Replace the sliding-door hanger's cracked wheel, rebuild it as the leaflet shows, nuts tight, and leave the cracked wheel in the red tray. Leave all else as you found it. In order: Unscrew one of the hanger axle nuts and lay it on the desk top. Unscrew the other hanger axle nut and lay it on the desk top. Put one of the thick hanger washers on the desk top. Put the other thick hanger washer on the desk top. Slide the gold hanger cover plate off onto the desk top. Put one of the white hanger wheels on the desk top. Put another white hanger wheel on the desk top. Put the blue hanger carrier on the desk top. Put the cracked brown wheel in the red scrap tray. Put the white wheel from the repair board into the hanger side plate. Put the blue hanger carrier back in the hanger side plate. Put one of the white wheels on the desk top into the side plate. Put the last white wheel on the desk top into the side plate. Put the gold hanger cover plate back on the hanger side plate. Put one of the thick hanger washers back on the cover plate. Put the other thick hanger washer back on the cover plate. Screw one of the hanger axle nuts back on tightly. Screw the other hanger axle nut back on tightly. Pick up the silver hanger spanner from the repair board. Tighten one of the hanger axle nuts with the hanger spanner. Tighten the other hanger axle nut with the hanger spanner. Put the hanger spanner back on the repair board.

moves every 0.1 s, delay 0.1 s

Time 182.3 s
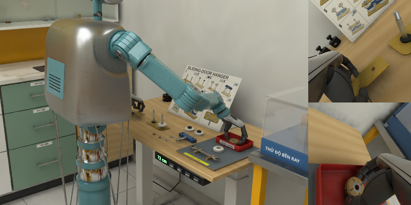C518 R595684661500600500599500486040t516517625i521573625m504571625e534613604 L474687763500600499419500441017t517475606i517432608m506455563e389613770

hold
Rt500513498i500491499m500496499
Rt500504500i500497500m500499500
Rt500499500i500501500m500501500
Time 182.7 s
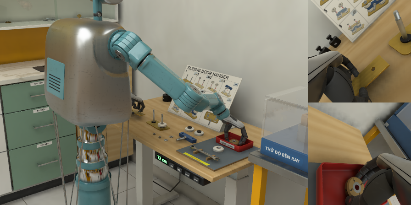C518 R595684661500600500599500486040t516517625i521573625m504572625e534614605 L474687763500600499419500441017t517475606i517432608m506455563e389613770

R500501500t500499500i500501500m500501500
Rt500499500i500502500m500502500
Rt500498500i500502500m500503500
Rt500494500i500506500m500508500
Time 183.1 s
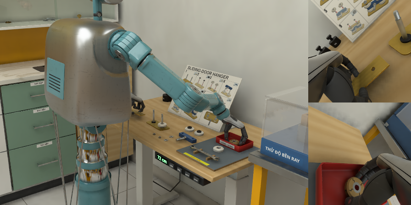C518 R595684661500600500599500486044t516515625i521575626m504573625e534614605 L474687763500600499419500441017t517475606i517432608m506455563e389613770

Rt500493500i500509500m500511500
Rt499493499i500509499m500511499
Ri499507499m500508499
R500498500t499500500i500502500
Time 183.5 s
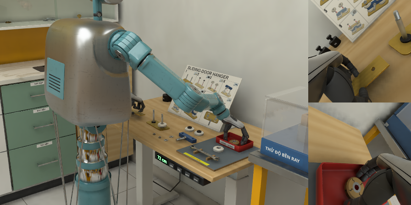C518 R595684661500600500599500486059t516509625i521583625m504583625e534614605 L474687763500600499419500441017t517475606i517432608m506455563e389613770

R500484500t500503500i500498500m500501500
R499470499t500507500i500496500m500499500e507487489
R491467493500502500500t500513499i500493500m500496500
R480473484500505500500t500501501i500499501m500496501
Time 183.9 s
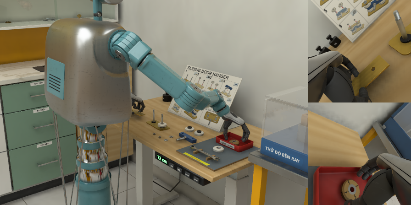C518 R595678661500600500599500486060t515510624i521583625m504587625e535611602 L474687763500600499419500441017t517475606i517432608m506455563e389613770

R469485475500507501500t500497501
R464496470500509501500i500502500
R464509471500509500500
R469517475499508500500
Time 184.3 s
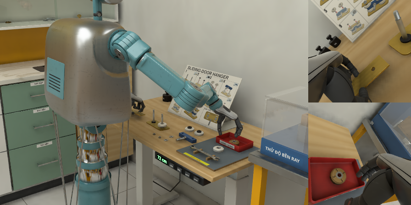C518 R583671652500600500597500477055t515512625i521582626m504583625e533608590 L474687762500600499419500441017t517475606i517432608m506455563e389613770

R482513485499505501500
R494505495
Re503497500
hold
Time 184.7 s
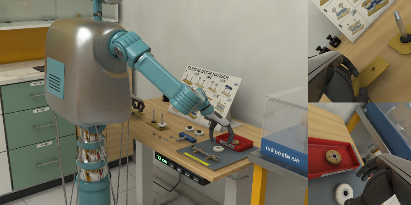C518 R575675645500600499595499469056t515511625i521582625m504583625e530609585 L474687762500600499419500441017t517475606i517432608m506455563e389613770

hold
Rt500497499i500503500m500503500
Rt500495499i500505500m500504500
hold
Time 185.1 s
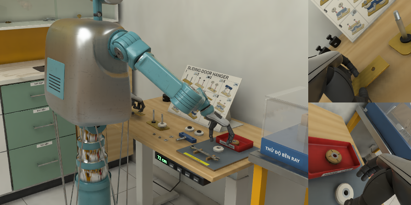C518 R575675645500600499595500469059t515510625i521583625m504584625e531608585 L474687763500600499419500441017t517475606i517432608m506455563e389613770

hold
R500502500
R498513502
R496523503501500500500
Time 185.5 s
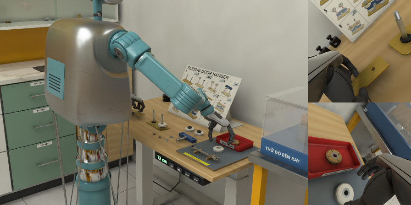C518 R575676645500600499595500469065t515507624i521587625m504586625e531608585 L474687763500600499419500441017t517475606i517432608m506455563e389613770

R497524502
R499518500
R500510500
hold
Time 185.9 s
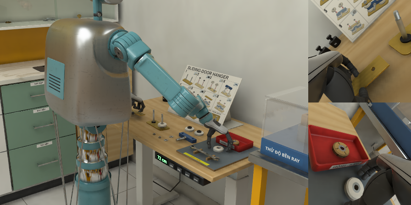C518 R574685646500600500595500470065t515507624i521587625m504586625e529612587 L474687763500600499419500441017t517475606i517432608m506455563e389613770

hold
Rt500505500i500497500m500497500
Rt500507500i500494500m500495500
Rt500507500
Rt500505500i500495500m500495500
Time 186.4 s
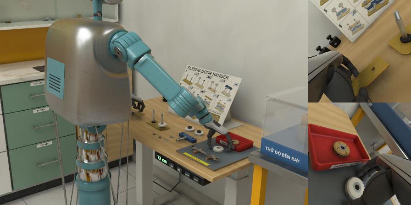C518 R574685646500600500595500470057t515511624i521583625m504583625e528613587 L474687763500600499419500441017t517475606i517432608m506455563e389613770

Rt500504500i500495500m500495500
Rt500504500i500495500m500495500
Rt500504500i500495500m500495500
Ri500495500m500495500
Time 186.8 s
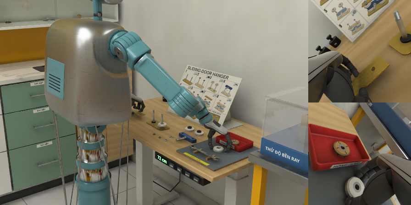C518 R574685646500600500595500470046t515516624i521577625m504578625e528613587 L474687763500600499419500441017t517475606i517432608m506455563e389613770

Rt500499500i500499500m500495500
Ri500501500m500495500
Rt500501500i500499500m500499500
Rt500508499i500495499m500499499
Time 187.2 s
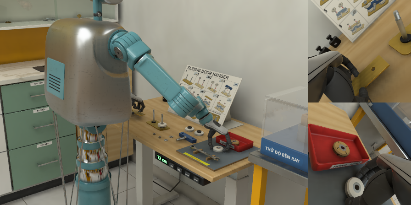C518 R574685646500600500595500469045t515515624i521576625m504573626e528613587 L474687763500600499419500441017t517475606i517432608m506455563e389613770

Rt501514499i500491499m500497499 Lt499495498i502509496
Rt501517497i500490498m500495498
R500497500
R500484500t501516497i499489498m500494498
R500469500
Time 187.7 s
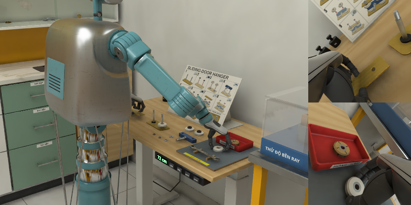C518 R574685646500600500595500470041t515518624i521574625m504573625e528613587 L474687763500600499419500441017t516475606i518432608m506455563e389613770

R500461500m501494499
R500461500
R500461500e508483494
R500464500e508484495
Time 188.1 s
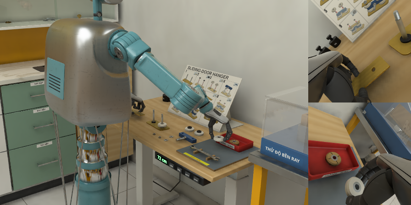C518 R574670646500600500595500470041t515518624i521574625m504573625e531607584 L474687763500600499419500441017t516475606i518432608m506455563e389613770

R500477500
hold
hold
hold
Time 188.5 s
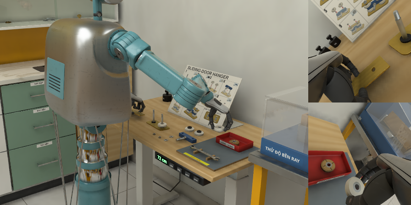C518 R574660646500600500595500470041t515518624i521574625m504573625e533603582 L474687762500600499419500441017t516475606i518432608m506455563e389613770

hold
B500501500
B500509500
B500523500
B500537500
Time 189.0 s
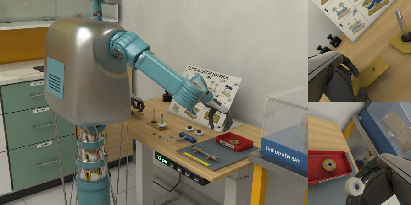C518 R573661647500600500595500469041t515518624i521574625m504573625e532603583 L473687764500600500419500441017t516475606i518432608m506455563e388613771

B499548500
B499554501
B499555501
B499551500
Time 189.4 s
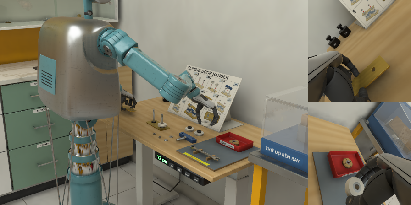C518 R559660665500600500595500470041t515518624i521574625m504573625e520603599 L459687782500600499419500441017t516475606i518432608m506455563e376613786

B500541500
B500528500
B500512500
Lt501495498
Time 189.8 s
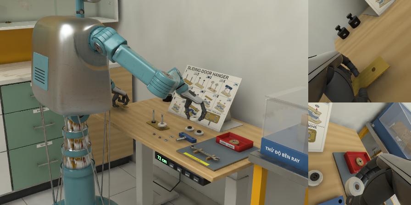C518 R549660678500600500595500470041t515518624i521574625m504573625e509603614 L449687795500600499419500441017t516475606i518432608m506455563e364613801

hold
hold
hold
hold
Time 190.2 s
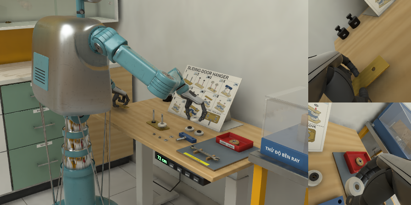C518 R549660678500600500595500470041t515518624i521574625m504573625e509603614 L450687794500600499419500441017t517475607i518432608m506455563e364613801

hold
R487500517500491500500
R473500534500482500500
R466501541500478500500
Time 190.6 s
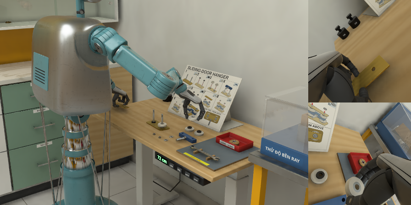C518 R546661682500600500598500478041t515518624i521574625m504573625e508604615 L450687794500600499419500441017t517475607i518432608m506455563e364613801

R467501540500478500500
R468501540500478500500e502511519
R467500541500479500500e502510521
R467500541500479500500e501511523
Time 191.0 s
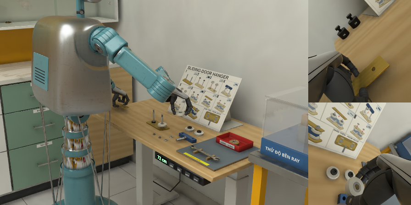C518 R531661699500600499599500510041t515518624i521574625m504573625e508609622 L450687794500600499419500441017t517475607i518432608m506455563e364613801

R467500541501478500500e500511523
R467501540501478501500e500510524
R468500540500478501500e500509526
R468500540500478500500e499508528
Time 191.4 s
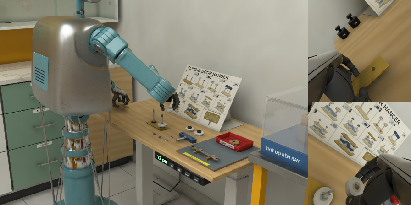C518 R517661717500600500591500541041t515518624i521574625m504573625e509614633 L450687794500600499419500441017t517475607i518432608m506455563e364613801

R467500540500479500500e499506529
R467501540500479500500e498505531
R470501538501480501500e498504529
R481500524501487501500
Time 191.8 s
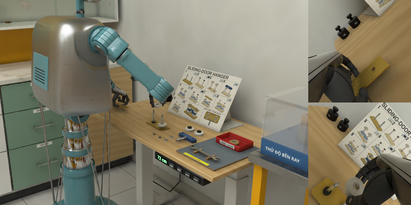C518 R503661734501600499574500568041t515518624i521574625m504573625e508617646 L450687794500600499419500441017t517475607i518432608m506455563e364613801

hold
hold
hold
R500500500500500500500
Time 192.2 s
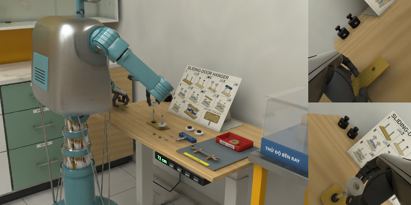C518 R500661738500600500568500573041t515518624i521574625m504573625e507617650 L450687794500600499419500441017t517475607i518432608m506455563e364613801

hold
R500505500
R500514500
R500517500
R500512500
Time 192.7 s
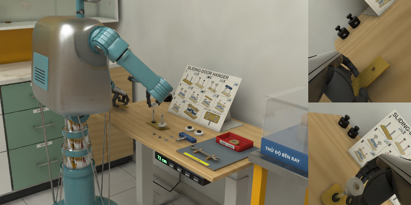C518 R500664738500600500568500573041t515518624i521574625m504573625e507618650 L450687794500600499419500441017t517475607i518432608m506455563e364613801

R500507499
R500505500
hold
R500501500
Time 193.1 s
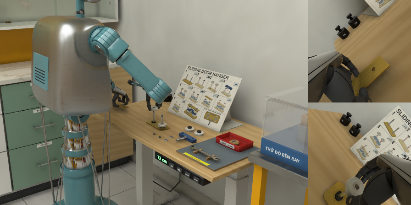C518 R500668738500600500568500573041t515518624i521574625m504573625e506619649 L450687794500600499419500441017t517475607i518432608m506455563e364613801

hold
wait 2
R500504500
R500508500
R500508500
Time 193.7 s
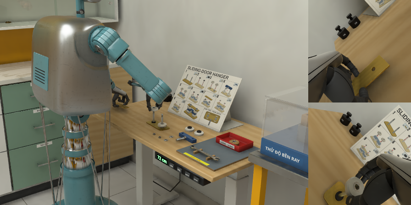C518 R500669738500600500568500573041t515518624i521574625m504573625e505620649 L450687794500600499419500441017t517475607i518432608m506455563e364613801

R500506499
R500504498
R501502498
R500502501
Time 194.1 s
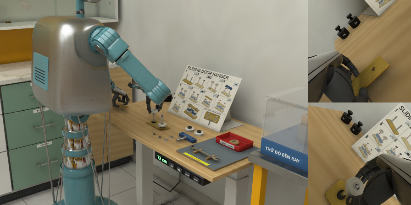C518 R500672738500600500568500573040t515518624i521574625m504573625e504620649 L450687794500600499419500441017t517475607i518432608m506455563e364613801

R499502503
R499501501
R499501498
R500502499
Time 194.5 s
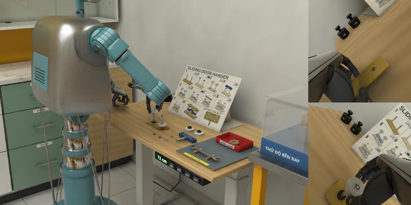C518 R500672738500600500568500573040t515518624i521574625m504573625e504621649 L450687794500600499419500441017t517475607i518432608m506455563e364613801

R502502501
R500500501
R497499500
R498500500
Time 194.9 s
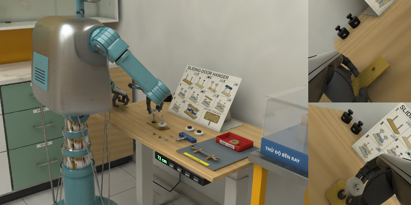C518 R500672738500600500568500573041t515518624i521574625m504573625e504621649 L450687794500600499419500441017t517475607i518432608m506455563e364613801

R500501500
R501501500
R501500500
hold
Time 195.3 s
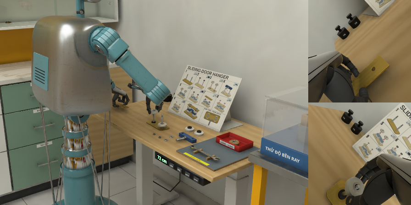C518 R500673738500600500568500573041t515518624i521574625m504573625e504621649 L450687794500600499419500441017t517475607i518432608m506455563e364613801

hold
R500507500
R500514500
R500518500e497502500
R500518500e498502500
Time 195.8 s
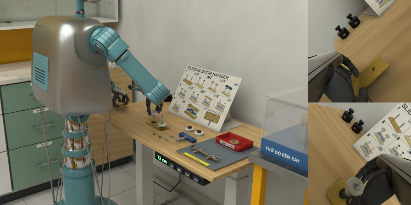C518 R500675738500600500568500573041t515518624i521574625m504573625e503622649 L450687794500600499419500441017t517475607i518432608m506455563e364613801

R500517500
R500517499
R500512500
R500507500
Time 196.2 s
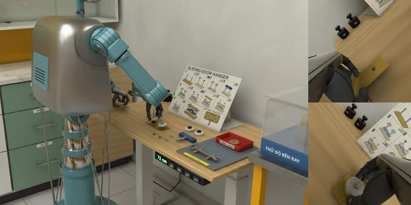C518 R500683738500600500568500573041t515518624i521574625m504573625e502623649 L450687794500600499419500441017t517475607i518432608m506455563e364613801

R500503500
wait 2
Rt500508499i500495499m500497499
Rt500499500i500499500m500499500
Ri500501500m500501500
Rt500499500i500502500m500502500
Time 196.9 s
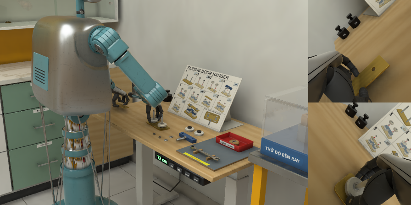C518 R500685738500600500568500573042t515517624i521574625m504573625e501624649 L450687794500600499419500441017t517475607i518432608m506455563e364613801

Rt500499500i500503500m500503500
Rt500498500i500503500m500503500
Rt500492500i500508500m500510500
Rt500487500i500513500m500514500
Rt500484500i500517500m500517500
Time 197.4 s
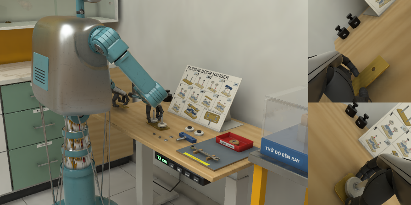C518 R500685738500600500568500573050t515513624i521579625m504578626e501624649 L450687794500600499419500441017t517475607i518432608m506455563e364613801

Rt500482500i500518500m500518500
Rt500486499i500512500m500515499
Ri500507499
Ri500503500m500504500
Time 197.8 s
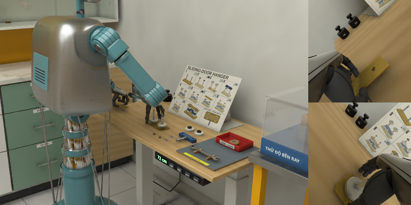C518 R500685738500600500568500573093t515492624i521601625m504600626e501624649 L450687794500600499419500441017t517475607i518432608m506455563e364613801

hold
hold
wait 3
R500492500
R500478500
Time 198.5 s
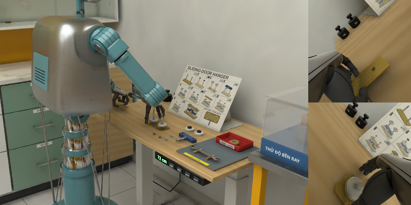C518 R500685738500600500568500573096t515490623i521604625m504604626e501624649 L450687794500600499419500441017t517475607i518432608m506455563e364613801

R500467500
R500464500
R503466495e512488497
R509471485500502500500e514486488
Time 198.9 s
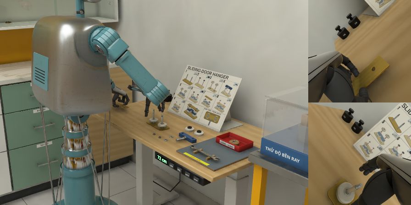C518 R500673738500600500568500573096t515490623i521604625m504604626e504621649 L450687794500600499419500441017t517475607i518432608m506455563e364613801

R516479474500503500500
R521490464499504500500
R524498459499505500500
R525501458500506500500
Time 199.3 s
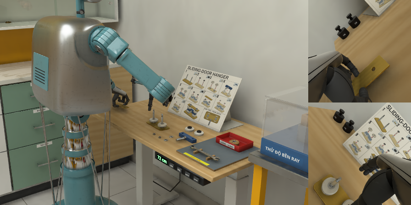C518 R506664728500600500571500571096t515490623i521604625m504604626e509615639 L450687794500600499419500441017t517475607i518432608m506455563e364613802

R525500458500506500500
R526500457500505500500e501475460
R526500457500505500500e500472462
R525500458500506500500e498472464
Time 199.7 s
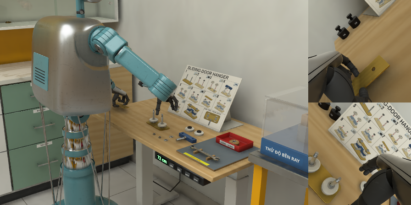C518 R517664710500600500576500565096t515490623i521604625m504604626e510607621 L450687794500600499419500441017t517475607i518432608m506455563e364613802

R525500458500506500500
R525501458500505500500
R525503458500505500500
R524509460500505500500
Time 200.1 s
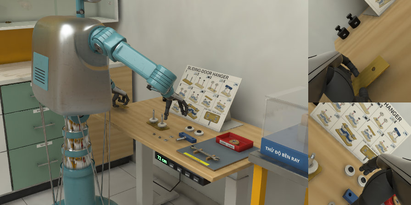C518 R528664692500600500581500558096t515490623i521604625m504604626e508595607 L450687794500600499419500441017t517475607i518432608m506455563e364613801

R518520470500504500500 Lt501494498i501509496
R509535485
R502536496
R500520500
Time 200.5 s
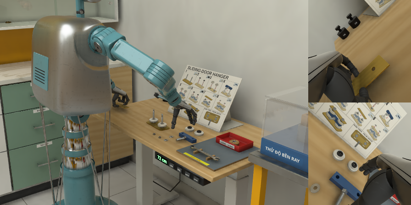C518 R535672679500600500584500554096t515490623i521604625m504604626e506591601 L450687794500600499419500441017t518476607i518432608m506455563e364613801

hold
hold
R500512499499501500500
R500524499
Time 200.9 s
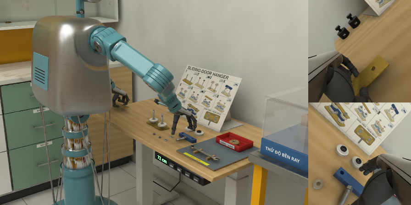C518 R535677679500600500584500554096t515490623i521604625m504604626e505594602 L450687794500600499419500441017t518476607i517432608m506455563e364613801

R500525499
R500518499
R500509500
hold
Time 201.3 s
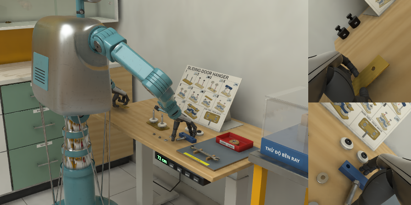C518 R536687679500600499585500553096t515490623i521604625m504604626e504600605 L450687794500600499419500441017t518476607i517432608m506455563e364613801

R500500500
hold
Rt500506501i500495501m500498500
Rt500508501i500493501m500496500
Rt500507501m500496500
Rt500505500i500496500m500496500
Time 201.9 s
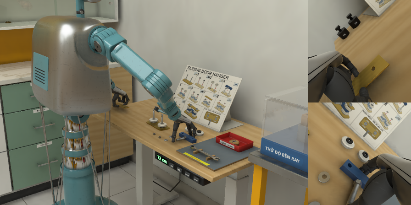C518 R535687679500600499585500553091t515494624i521599626m504602626e504600605 L450687794500600499419500441017t518476607i517432608m506455563e364613801

Rt500504500i500497500m500495500
Rt500504500i500497500
Rt500504500i500501500m500495500
Rt500505500m500495500
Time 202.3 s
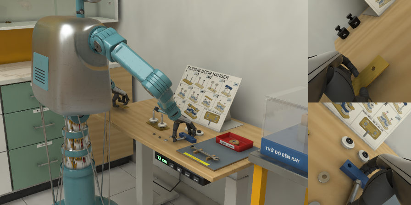C518 R535687679500600499585500553081t515500624i521595626m504597625e504600605 L450687794500600499419500441017t518476607i517432608m506455563e364613801

Rt500499500m500495500
Rt500505500i500497500m500499500
Rt500516501i499490501m500495500
Rt501527499i499483501m500493500
R500498500t501528499i499483501m500491500
R500489500t501527498m500490500e504491498
R500479500t501527498i500483500
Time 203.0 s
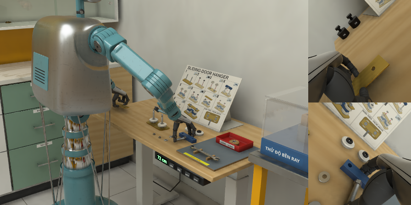C518 R535687679500600499585500553076t515504625i521594626m504595626e504600605 L450687794500600499419500441017t518476607i517432608m506455563e364613801

R500473501m500490499
R500474500
R500483500
hold
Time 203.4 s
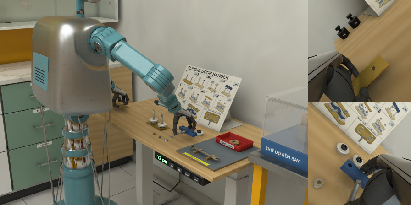C518 R535678679500600499585500553075t515504625i521594626m504594625e505594602 L450687794500600499419500441017t518476607i517432608m506455563e364613801

hold
Lt499494497
R500496501
R499478503
R495461507
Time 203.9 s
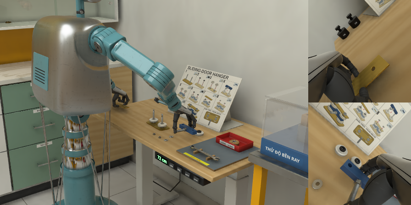C518 R535676679500600499585500553075t515504625i521593626m504594625e506593602 L450687794500600499419500441017t517475606i517432608m506455563e364613801

R484466520
R474482533
R469494542
R468498543e506535535
